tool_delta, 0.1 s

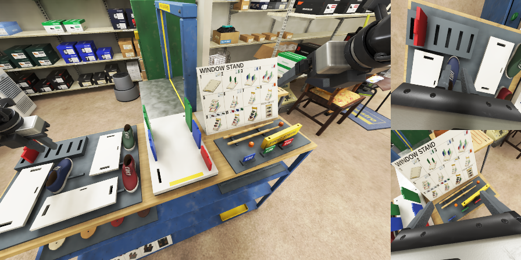R 282 158 343, 0 73 69, 100 0 0, 110. L -494 362 295, -6 98 20, 94 -1 34, 24. Base. Camera 1339, 0 69 72, 100 0 0

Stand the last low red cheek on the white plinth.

R500500500 L528444504501498501500 B500500500
